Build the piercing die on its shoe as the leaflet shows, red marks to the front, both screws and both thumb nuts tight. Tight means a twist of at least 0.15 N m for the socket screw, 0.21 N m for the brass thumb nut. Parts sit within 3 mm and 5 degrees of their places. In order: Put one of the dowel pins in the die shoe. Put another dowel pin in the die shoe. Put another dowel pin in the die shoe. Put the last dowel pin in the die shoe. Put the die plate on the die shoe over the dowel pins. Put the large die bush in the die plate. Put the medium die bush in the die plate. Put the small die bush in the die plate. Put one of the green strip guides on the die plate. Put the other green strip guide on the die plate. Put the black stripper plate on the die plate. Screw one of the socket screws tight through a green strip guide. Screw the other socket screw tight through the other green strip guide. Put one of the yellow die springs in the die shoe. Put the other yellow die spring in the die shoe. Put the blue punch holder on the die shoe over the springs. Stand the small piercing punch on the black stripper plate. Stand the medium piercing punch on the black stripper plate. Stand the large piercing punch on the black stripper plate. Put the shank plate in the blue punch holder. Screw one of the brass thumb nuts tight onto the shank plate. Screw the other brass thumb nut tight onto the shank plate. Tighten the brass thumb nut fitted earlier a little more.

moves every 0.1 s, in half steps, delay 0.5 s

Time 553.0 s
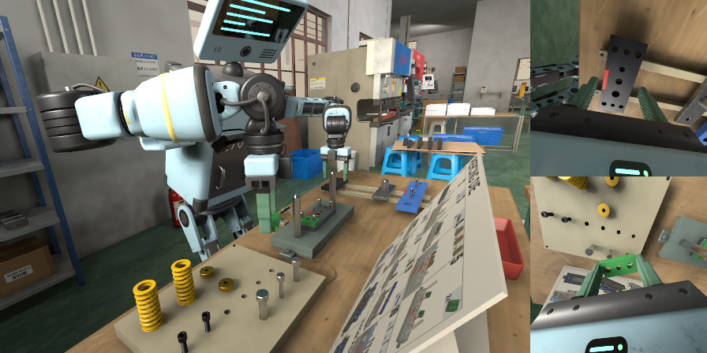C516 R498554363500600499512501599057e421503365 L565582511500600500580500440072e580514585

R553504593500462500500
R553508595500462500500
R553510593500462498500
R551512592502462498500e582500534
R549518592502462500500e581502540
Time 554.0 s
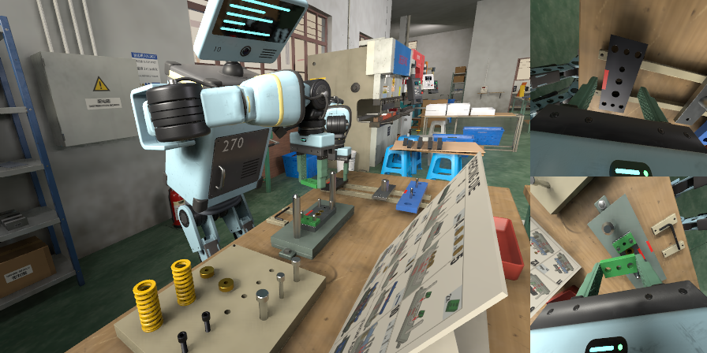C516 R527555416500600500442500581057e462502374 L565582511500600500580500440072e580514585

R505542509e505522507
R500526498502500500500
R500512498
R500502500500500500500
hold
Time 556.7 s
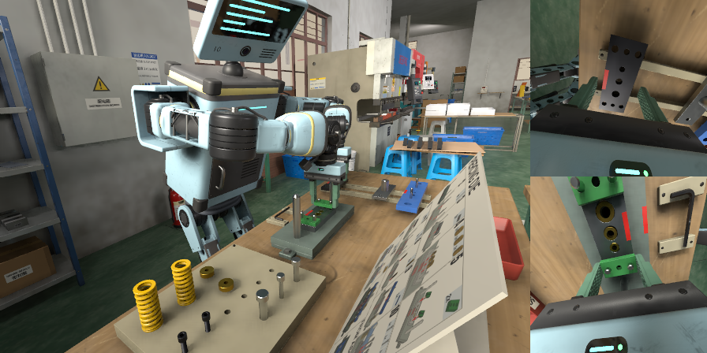C516 R539580438501600501419500559057e481516387 L565582511500600500580500440072e580514585

hold
R500502500500500500514 L500514500
R500502500500500500509 L500528500
L500532500
L500528500
L500518500
L500508500
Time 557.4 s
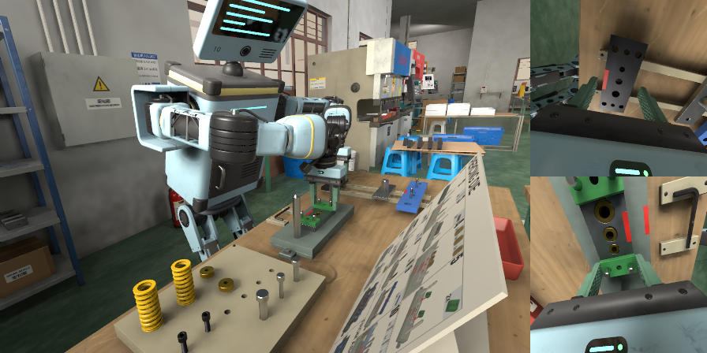C516 R539582438501600501419500559057e481517387 L565582511500600500580500440072e580514585

hold
hold
L500500500500500500460
L500500500500500500460
L500500500500500500460
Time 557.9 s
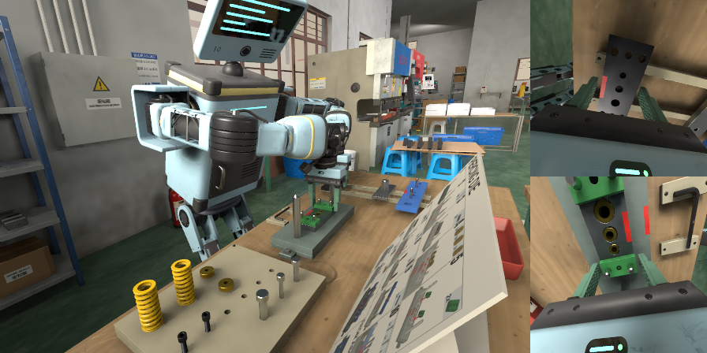C516 R539582438501600501419500559066e481517387 L565589511500600500580500440072e580516584

L500500500500500500490
L500500500500500500490
L500500500500500500490
hold
hold
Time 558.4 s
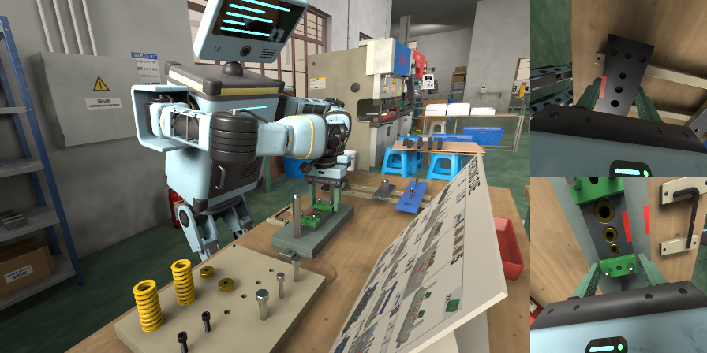C516 R539582438501600501419500559066e481517387 L565589511500600500580500440058e580517584

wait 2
R500478500 L500478500
R498454500 L498452498
R495436495500498500500 L497422492
R490428488500496500460e492454489 L492400485
R477422466500494500500 L485396467
R460428445500490502500 L477404448
R448444426500486502500 L470418429e540474407
R444460417500484500500 L466434416e540472393
R442472413500484500500 L461452407e533476375
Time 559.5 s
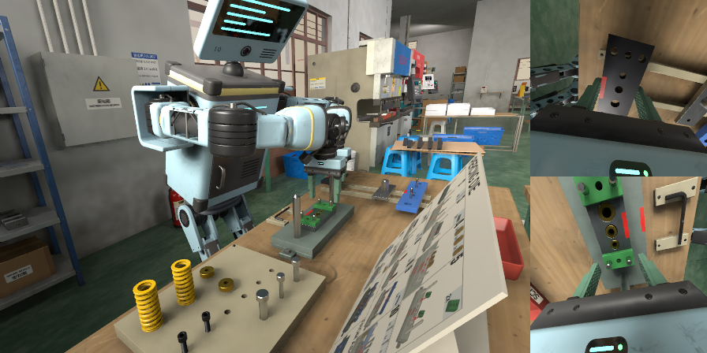C516 R539574438501600501419500559066e480513386 L565580510500600500580500440058e580514585

R440482412500482502500 L458464403e523482372
R438488412500482502500 L458476401e513486374
R438492412500482500500 L458484399e500490375
R438498412500482500500 L456492399e492492379
R439498410500484502500 L456494399e481492384
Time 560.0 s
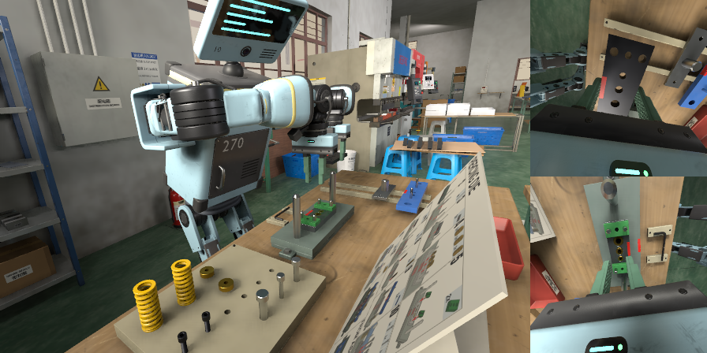C516 R528556422501600501413500550026e465503375 L559557495500600501580500440058e588508566

R439500410498484502500 L458496399e474494391
R438500412498482500500 L458496399e467494398
R438502412500482500500 L456498400e460494401
R440504410500482500500 L458502401e455496408
R440508410500482502500 L465522412e455510421
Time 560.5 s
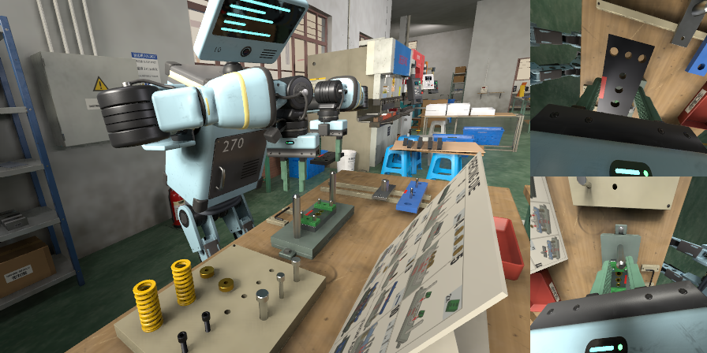C516 R511553397501600501406500534026e440503366 L547552468500600501580501440058e591504530

R440508410498484500500 L471542425e461522438
R440514412500484500500 L481568453e473538462
R440516414500482500500 L493578477e487542482
R442524415498482500500 L501566492e495534495
R445538419498484502500 L502548500e500526500
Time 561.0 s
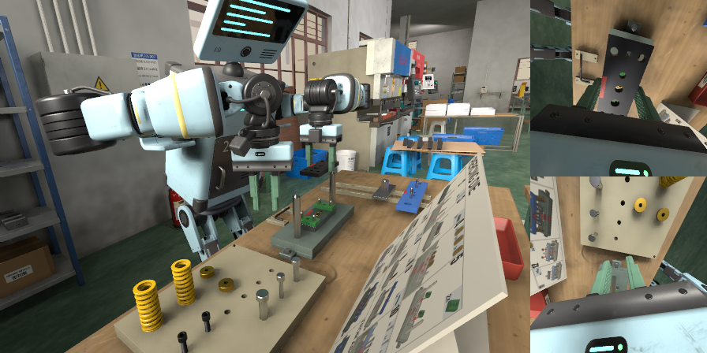C516 R494554372500600501402500518026e417505365 L535553440500600501580501440057e581503502

R456550431498486500500 L502522500e500512502
R465564446500490500500 L502510502e500506502
R480556471498494500500 L502498500e500498500
R493544491498498500500
R500524500
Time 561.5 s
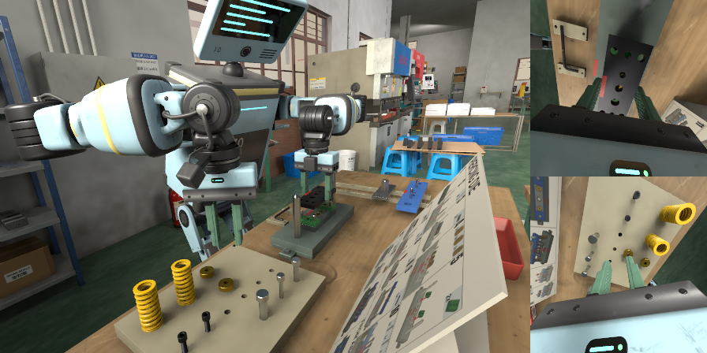C516 R477558347500600501400500501026e403507367 L530570428500600501580501440058e574512491

R502510502
R500504502
hold
R500500500
hold
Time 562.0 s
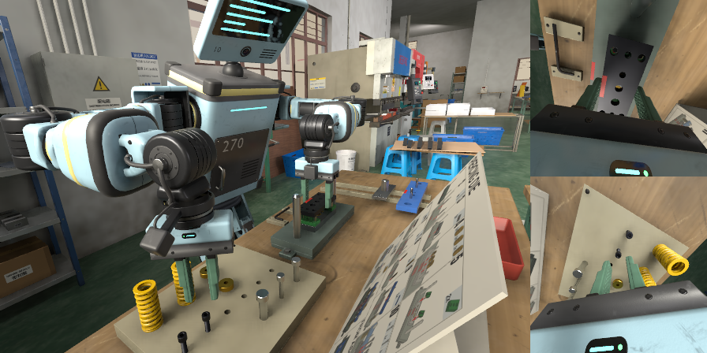C516 R469573335500600500400500493026e400511368 L530574428500600500580501440058e574515492

hold
L500496500
L500500498
L500504498
L500506500
L498506500
L498508500
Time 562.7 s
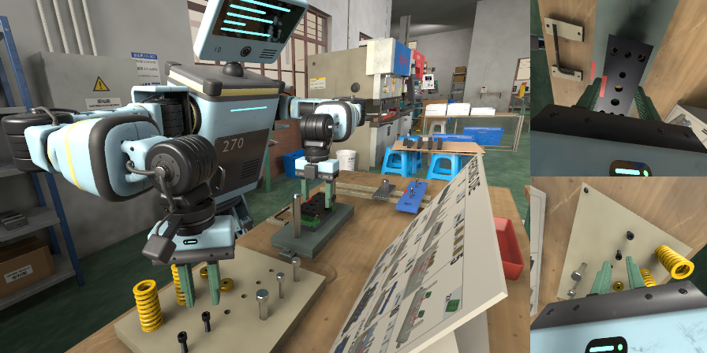C516 R469574335500600500400500493026e400511368 L530574428500600500580500440058e574514492

L500508502
L500506502
L500504500
L500502500
hold
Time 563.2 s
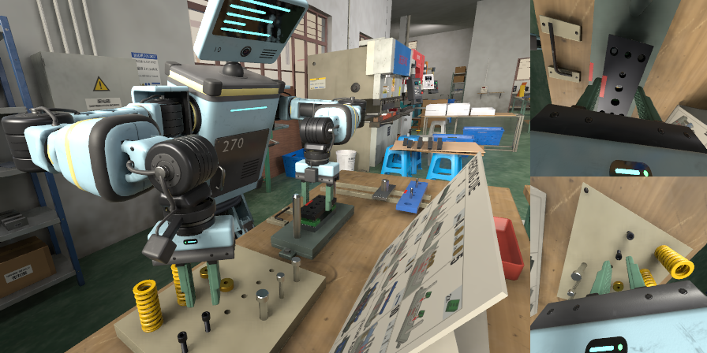C516 R469574335500600500400500493026e400511368 L530576428500600500580500440058e574516492

hold
L500496500
hold
hold
hold
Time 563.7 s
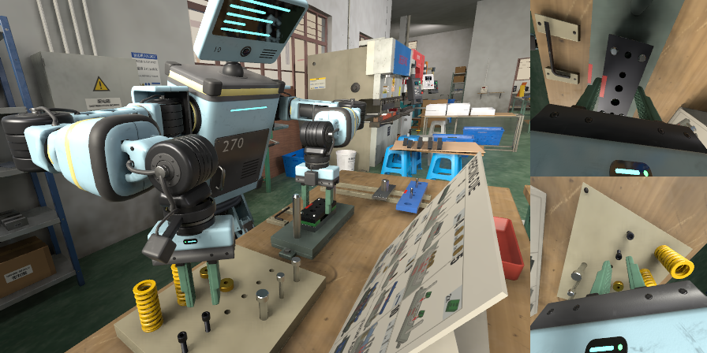C516 R469574335500600500400500493026e400511368 L530579428500600500580500440058e573517492

R500516500 L500500500500500500514
R500530500 L500500500500500500509
R498534500
R500526500
R500516500
R500506500
R502502500
hold
R500500500500500500473
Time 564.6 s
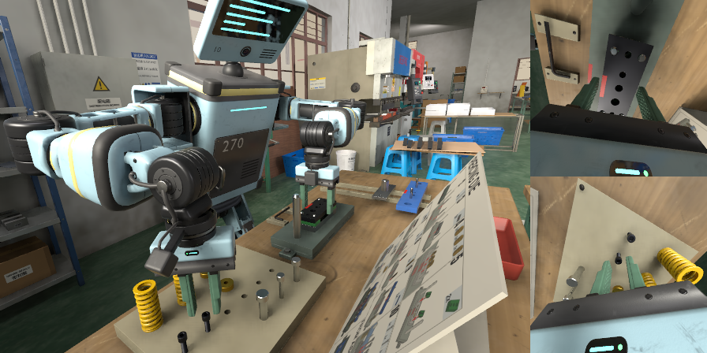C516 R469579335500600500400500493026e401512368 L530578428499600500580500440067e574517492

hold
hold
hold
hold
hold
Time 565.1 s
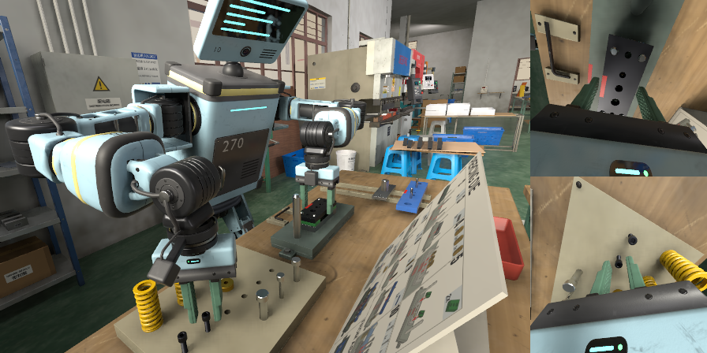C516 R469582336500600500400500493026e401513368 L530579428500600500580500440067e573517492

R500478500 L500480500
R500456500 L502456502
R502436502500498500500 L515432508
R503424508500496500500 L530420515502500500505
R513412520500488500500 L551420522
R523412536502480502500 L568434532500500500500
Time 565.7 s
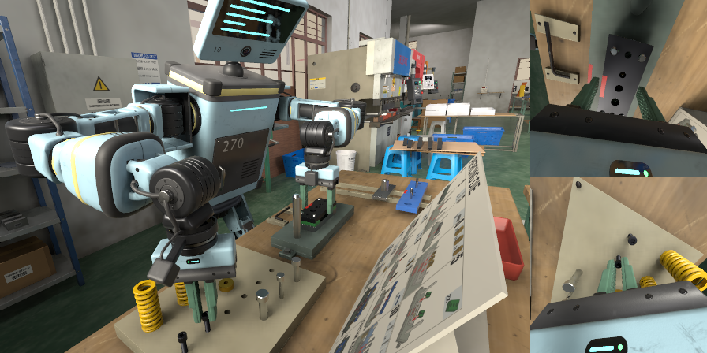C516 R469581336499600500400499493011e401513368 L530578428499600500580501440067e573517492

R535422554500470502500e519474495 L583452539e537470562
R543434567500462500500e525474494 L593468540e535478566
R550446574500456500500e534480491 L595480542e530490567
R553458579502454500500 L597490543e527498567
R556470583502452502500 L597496543e523500564
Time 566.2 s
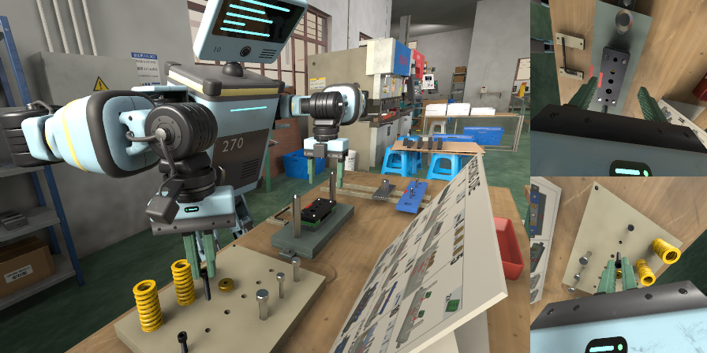C516 R471561339500600500401500487011e400509368 L539559432500600500580500440072e578508496

R558478585500450500500 L597500543e519502561
R558486585500450500500 L597500543e516502559
R558488585500450500500 L597500543e512502554
R558494587502450500500 L597504543e509502548
R560496588502448500500 L597508543
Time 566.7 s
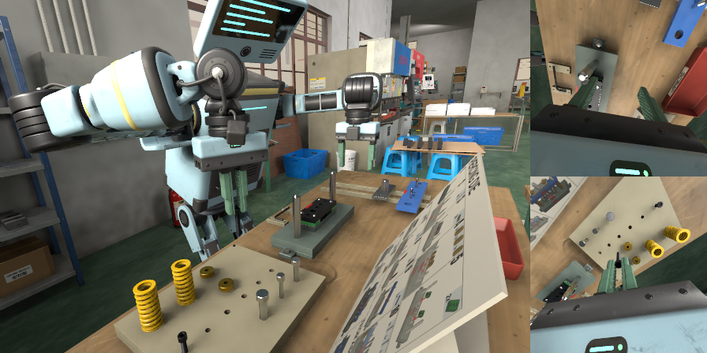C516 R485545358500600500414500450011e408503367 L565552443500600500580500440072e587504515

R560498586500448500500 L597510541
R558502585500450500500 L597516543
R558504585502450500500e584494517 L593524542
R560504588502450500500e588490523 L587534537
R560506588500450500500 L572552531
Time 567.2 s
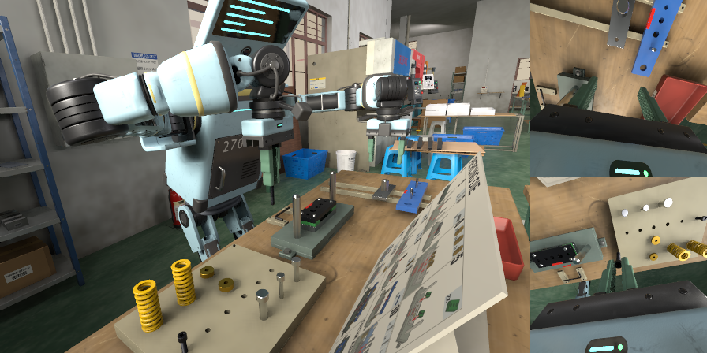C516 R501542383500600500447500415011e425500365 L592553455500600500580501440072e591505531

R558512585500450500500 L553566524
R558516585500450498500 L530558513
R558520583502450498500 L510542503
R556528583502452500500e580510548 L500524500
R553538577500454500500e572512549 L498510500
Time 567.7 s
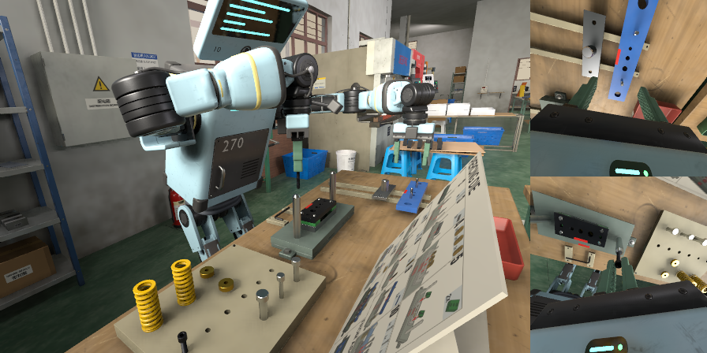C516 R518542407499600500494500400011e449499369 L617560466499600500580501440072e591507538

R545554563500462498500e555524540 L498504500
R532566545500474498500
R517558523500486498500 L500500498
R505542507
R500526500
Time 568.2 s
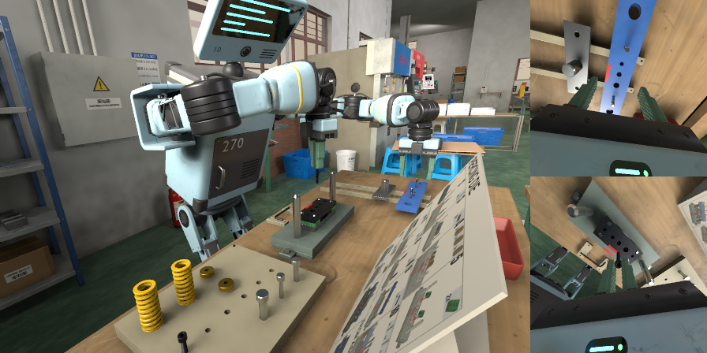C516 R532547428499600501536501407011e473501380 L623572469500600501580501440072e591513539

R498512500
R500504500
hold
hold
hold
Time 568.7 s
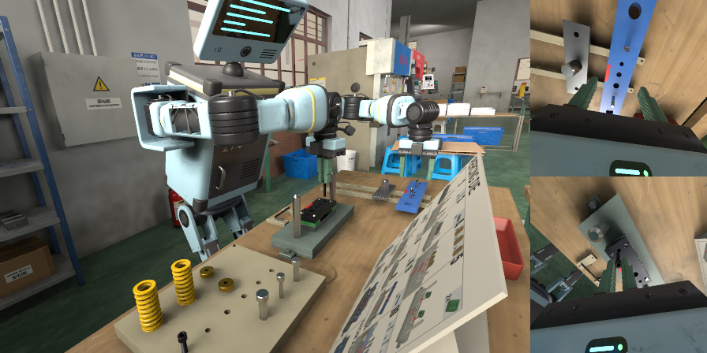C516 R539563439500600500556500417011e482508387 L623572468500600501580500440072e591514539

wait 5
R500500498
R502502498
R502506498
R500510500
R500510500
R500510500
R500510500
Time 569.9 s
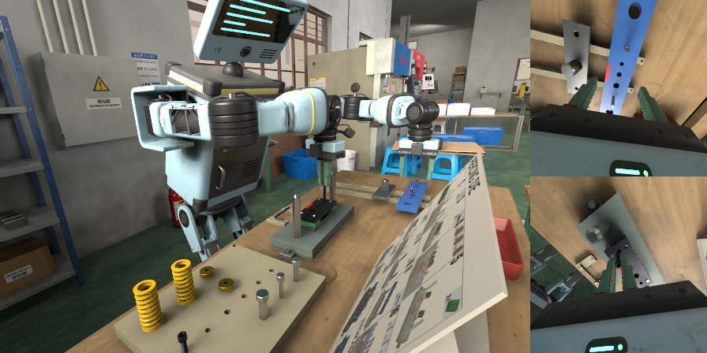C516 R539564439500600500556500417011e482509387 L623572468500600500580500440072e591514539

R500510500
R500510500
R500510500
R500510500
R500510500
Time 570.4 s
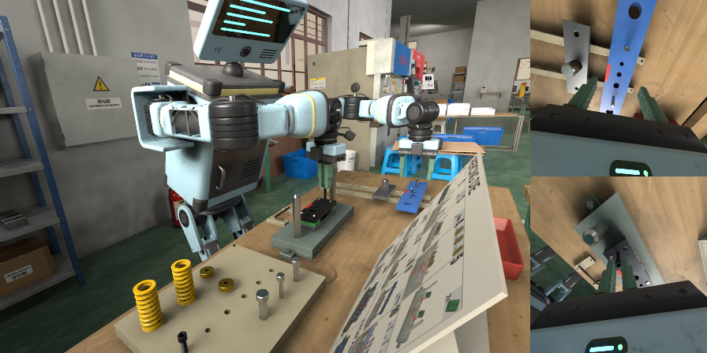C516 R540566439500600500556500417011e482511387 L623572468500600500580500440072e591514539

R500510500
R500510500
R500512500
R500512500
R500510500
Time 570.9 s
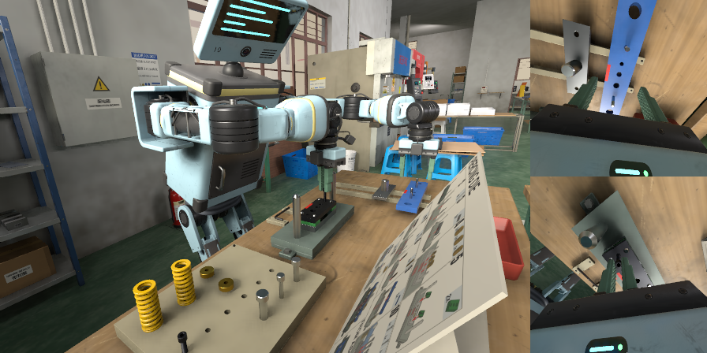C516 R540569439500600500556500417011e482512387 L623572468500600500580500440072e591514539

R500508500
R500510500
R500510500
R500510502
R500510502
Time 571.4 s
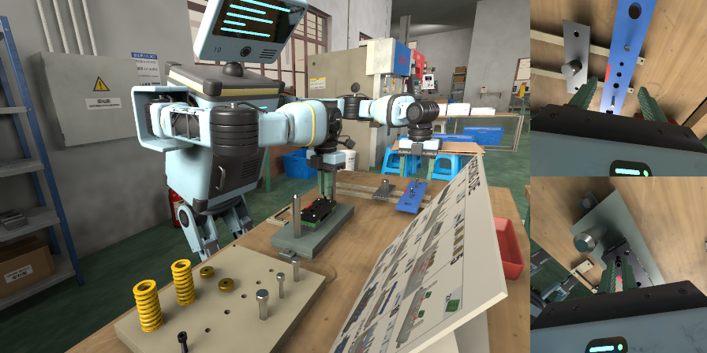C516 R540572439500600501556500417011e482514387 L623572468500600500580500440072e591514539

R500508500
hold
R500500500
hold
hold
